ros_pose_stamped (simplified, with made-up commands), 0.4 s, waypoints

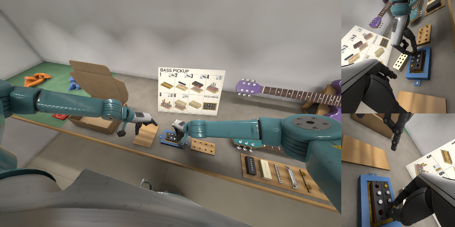R 436 65 876, 0 0 -100, 70 71 0, 0, tips 15 36 124, 16 55 125, 7 45 63. L 393 233 934, 1 0 -100, -71 70 0, 68, tips 15 10 124, 15 -103 125, 6 -43 74. Base. Head 16 50. Camera 113 21 1455, 61 18 -77, 27 -96 0
right_pose: {position: {x: 0.4365, y: 0.0654, z: 0.8764}, orientation: {x: -0.380, y: -0.925, z: 0.000, w: 0.001}}
right_gripper: {position: 0.0000}
right_thumb: {thumb_x: 0.0153, thumb_y: 0.0357, thumb_z: 0.1237}
right_index: {index_x: 0.0162, index_y: 0.0546, index_z: 0.1252}
right_middle: {middle_x: 0.0068, middle_y: 0.0451, middle_z: 0.0631}
left_pose: {position: {x: 0.3930, y: 0.2331, z: 0.9338}, orientation: {x: -0.387, y: 0.922, z: 0.000, w: 0.003}}
left_gripper: {position: 0.0680}
left_thumb: {thumb_x: 0.0148, thumb_y: 0.0098, thumb_z: 0.1237}
left_index: {index_x: 0.0153, index_y: -0.1030, index_z: 0.1246}
left_middle: {middle_x: 0.0062, middle_y: -0.0433, middle_z: 0.0744}
base: {forward: 0.0000, left: 0.0000, turn_left: 0.000}
head: {pan: 0.278, tilt: 0.877}

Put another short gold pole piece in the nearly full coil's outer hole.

right_pose: {position: {x: 0.4363, y: 0.0655, z: 0.8740}, orientation: {x: -0.380, y: -0.925, z: 0.000, w: 0.001}}
right_thumb: {thumb_x: 0.0152, thumb_y: 0.0345, thumb_z: 0.1238}
right_index: {index_x: 0.0163, index_y: 0.0557, index_z: 0.1252}
right_middle: {middle_x: 0.0068, middle_y: 0.0451, middle_z: 0.0630}
left_pose: {position: {x: 0.3932, y: 0.2331, z: 0.9338}, orientation: {x: -0.387, y: 0.922, z: 0.000, w: 0.003}}
left_gripper: {position: 0.0682}
left_thumb: {thumb_x: 0.0147, thumb_y: 0.0093, thumb_z: 0.1235}
left_index: {index_x: 0.0153, index_y: -0.1030, index_z: 0.1248}
left_middle: {middle_x: 0.0063, middle_y: -0.0433, middle_z: 0.0745}
head: {pan: 0.276, tilt: 0.877}
